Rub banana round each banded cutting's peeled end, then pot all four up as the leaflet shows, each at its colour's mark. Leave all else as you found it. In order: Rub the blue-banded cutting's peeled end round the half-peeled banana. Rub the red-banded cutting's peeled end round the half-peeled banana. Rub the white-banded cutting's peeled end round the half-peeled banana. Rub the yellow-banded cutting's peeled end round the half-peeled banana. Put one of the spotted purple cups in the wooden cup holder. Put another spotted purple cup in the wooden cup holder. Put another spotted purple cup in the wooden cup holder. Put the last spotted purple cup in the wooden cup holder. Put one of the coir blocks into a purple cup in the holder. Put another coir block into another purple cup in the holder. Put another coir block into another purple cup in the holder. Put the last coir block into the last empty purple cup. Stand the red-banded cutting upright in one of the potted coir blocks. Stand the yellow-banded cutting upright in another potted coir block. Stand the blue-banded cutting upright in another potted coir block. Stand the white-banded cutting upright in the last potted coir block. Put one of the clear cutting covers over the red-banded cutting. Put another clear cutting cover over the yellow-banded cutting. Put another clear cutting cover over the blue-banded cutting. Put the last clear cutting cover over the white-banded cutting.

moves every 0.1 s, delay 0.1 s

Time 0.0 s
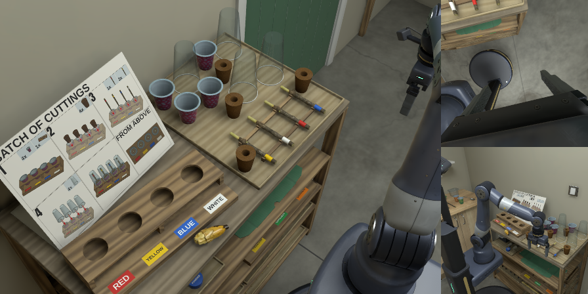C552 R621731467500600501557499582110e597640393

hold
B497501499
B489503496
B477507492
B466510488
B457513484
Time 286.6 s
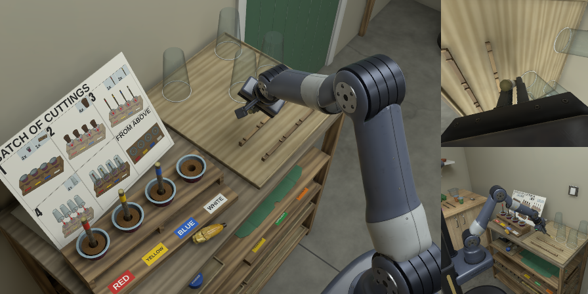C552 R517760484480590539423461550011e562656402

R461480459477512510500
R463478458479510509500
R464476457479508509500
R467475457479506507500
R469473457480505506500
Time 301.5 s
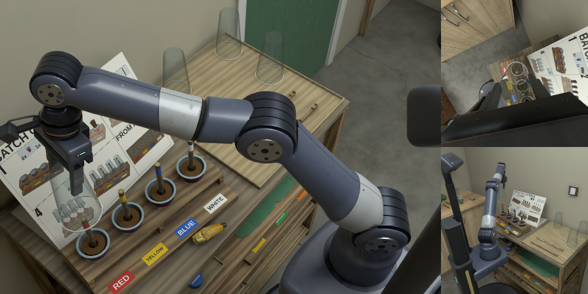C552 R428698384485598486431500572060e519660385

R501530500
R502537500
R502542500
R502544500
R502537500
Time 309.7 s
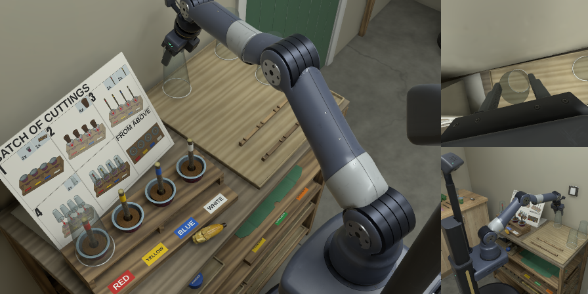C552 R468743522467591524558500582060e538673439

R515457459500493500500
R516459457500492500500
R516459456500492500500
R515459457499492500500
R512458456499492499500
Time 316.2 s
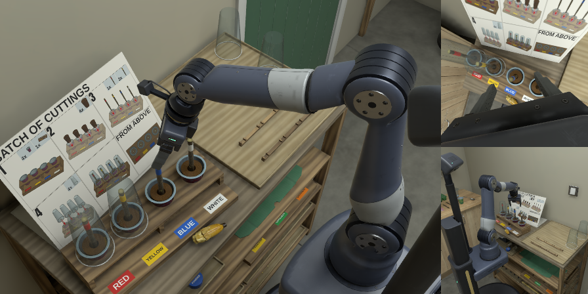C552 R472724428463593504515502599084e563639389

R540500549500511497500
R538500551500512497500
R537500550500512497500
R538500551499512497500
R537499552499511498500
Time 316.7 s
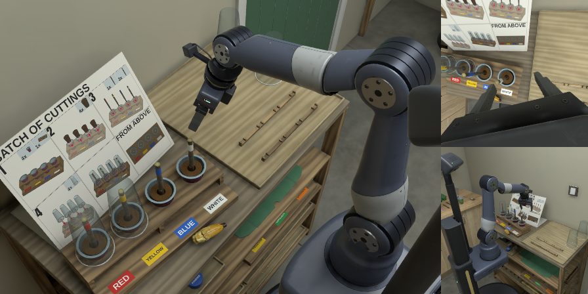C552 R492724455469594510536502593084e567638393

R536499552499511498500
R536500552500512497500
R536500552500512497500
R535500552499511498500
R535502552499511498500
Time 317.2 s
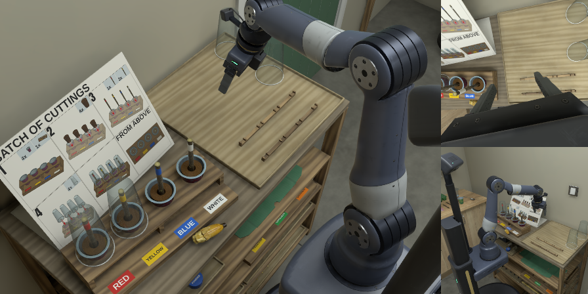C552 R512723483474596513555503584084e566641405

R535503552499511497500
R532502554500511497500
R528500556500511498500
R526500556500511498500
R525501556500511497500
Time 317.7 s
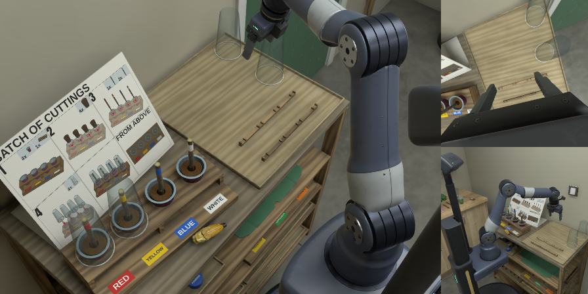C552 R528724512481597516571502571084e566650424

R525501558499511497500
R524503555499510498500
R521514546500509499500
R515525534501507499500
R509529519501504499500
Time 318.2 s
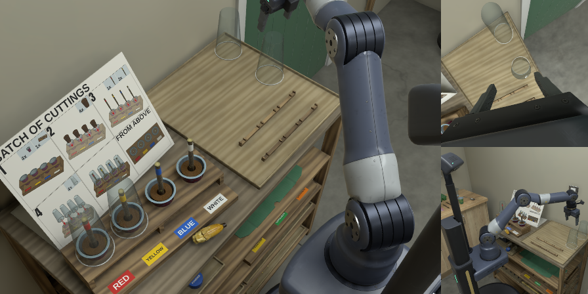C552 R540730539488598517582500557084e566667447

R504526506
R501515499
hold
hold
hold
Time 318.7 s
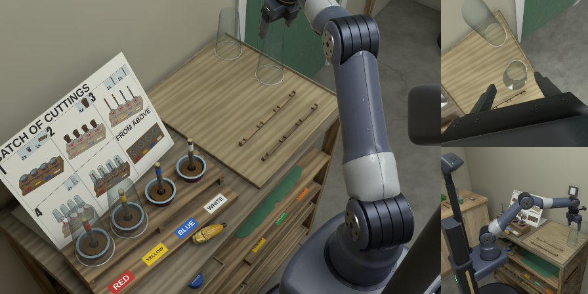C552 R541738540488598518583500556084e566669448

hold
hold
R500499498
hold
R500499498
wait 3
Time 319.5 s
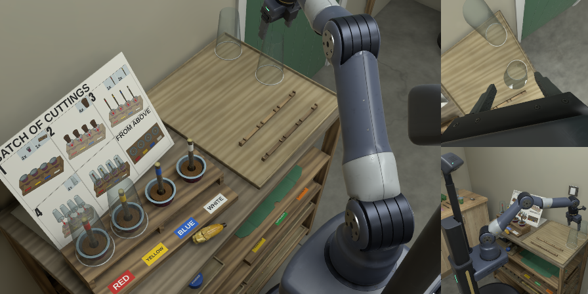C552 R541738540488598518583500556084e566669448

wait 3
R500509501
R499518502
R499523502
R499520501
R500517500
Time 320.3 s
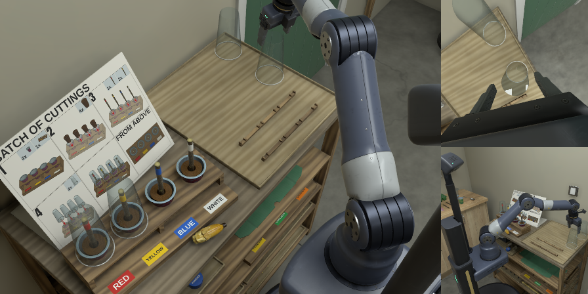C552 R540747541488598518583500556084e565672450

R500511500
R500507500
R500505500
hold
hold
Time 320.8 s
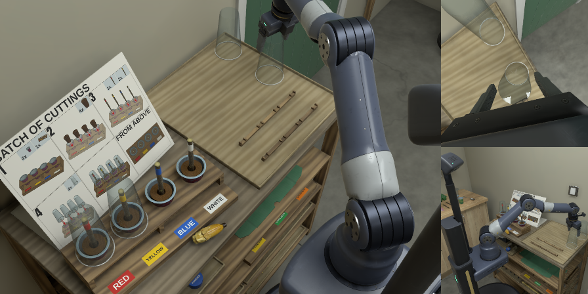C552 R540751542488598518583500556084e565673451

R501499499500500500474
hold
R500500499
hold
hold
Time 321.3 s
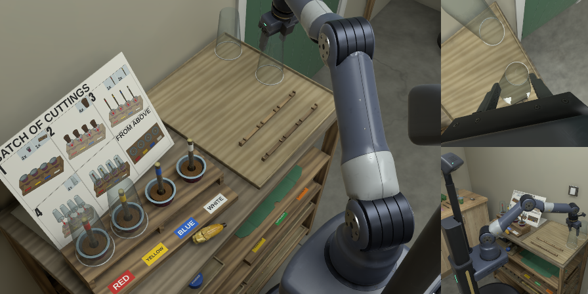C552 R540751542489598518583500556062e565674451

hold
hold
hold
hold
R497486498
R491473495500498500500
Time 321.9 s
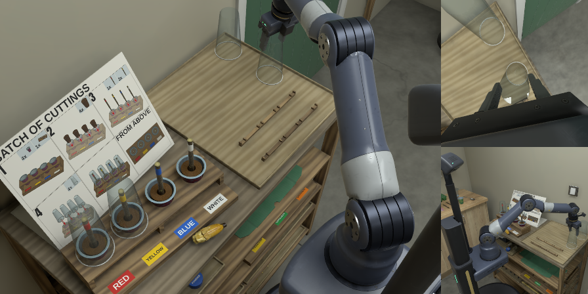C552 R540751542488598517583500556059e565673451

R475468486500495500500
R460472478500492500500
R453475472500490500500
R453477469500490500500
R455478466500490500500
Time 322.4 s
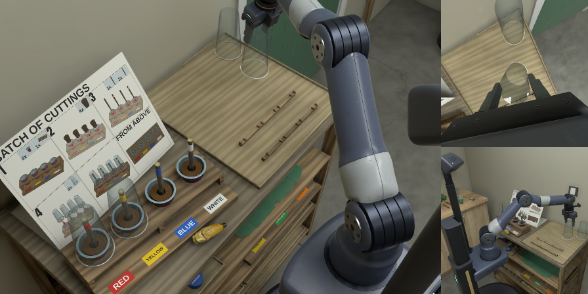C552 R522736532486598516575500566059e557666442

R457478465500490500500
R457478463500489500500
R459479462500489501500
R462480460500489501500
R463479457500489500500
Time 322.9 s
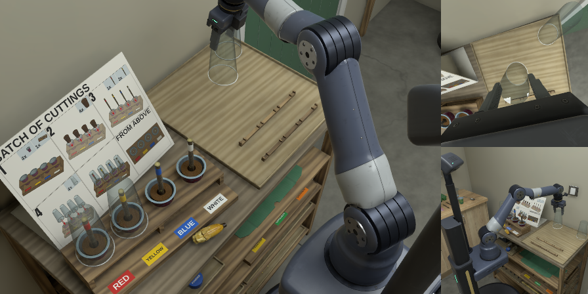C552 R498725512483598513560499580059e550658430

R465479455499489500500
R467480455499490500500
R469480453500489500500
R472480450500489500500
R475480449499489501500
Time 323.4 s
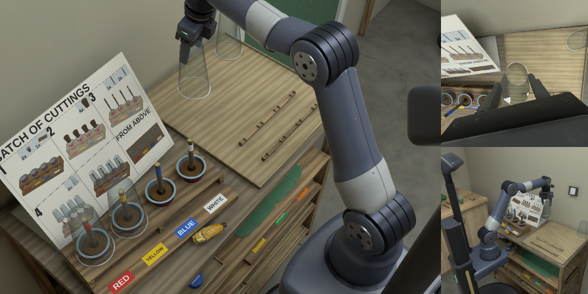C552 R479714487482598510543499590059e546652417

R477480448499488501500
R479480447500488500500
R482481446500489500500
R485482446499489500500
R488482445499488500500
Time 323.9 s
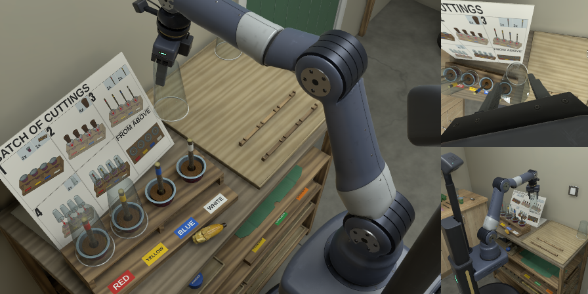C552 R467704459480598506523499597059e547646404

R491481443500487500500
R494481442500487501500
R498483444499488500500
R500486446499489500500
R501498462499492500500
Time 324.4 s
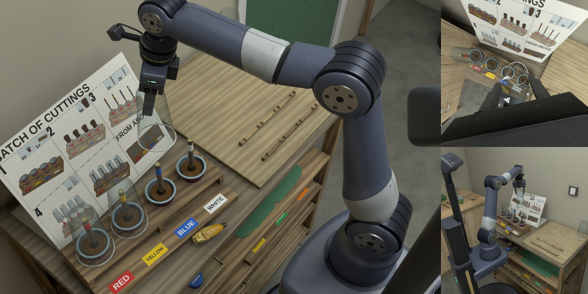C552 R463695428479598501499499600059e553642392

R502510478499495500500
R502510493
R502503499500499500500
hold
R501500500
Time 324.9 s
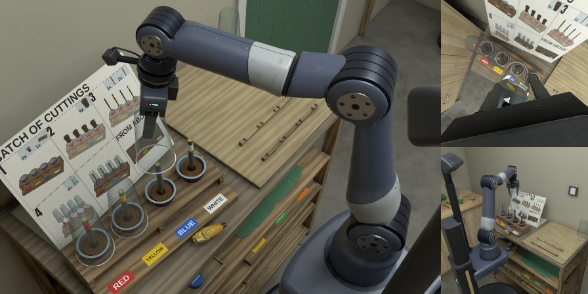C552 R463697419479598499493499600059e554641390

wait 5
R501499501
hold
R502500501
R502500501
hold
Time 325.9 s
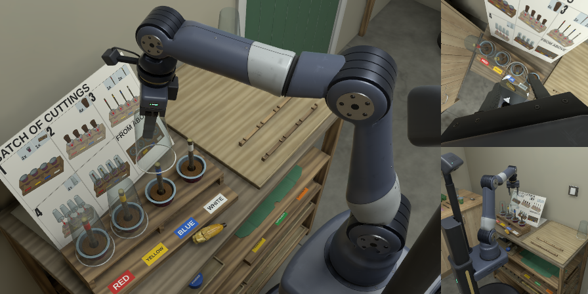C552 R463698419480598499493500600059e554641390

hold
R500509500
R500520500500500501500
R500531500
R501538500
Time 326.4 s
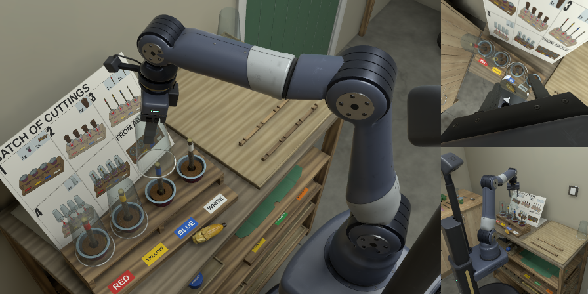C552 R463706420479598499493500600059e554641390

R502543500
R502543500
R502537500
R501529500
R501522500
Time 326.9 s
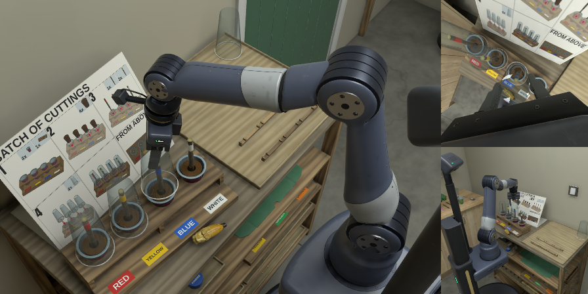C552 R463727420479598499493500600059e550642391

R501517500
R502515500
R502515500
R501514500
R501511500499501500527
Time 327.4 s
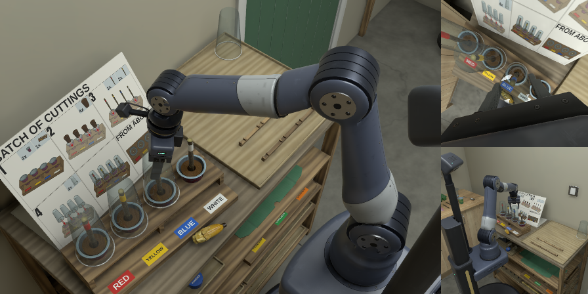C552 R463735420478598499492499600061e548643392

R501507500
R500502500500500500500
R501499500
hold
hold
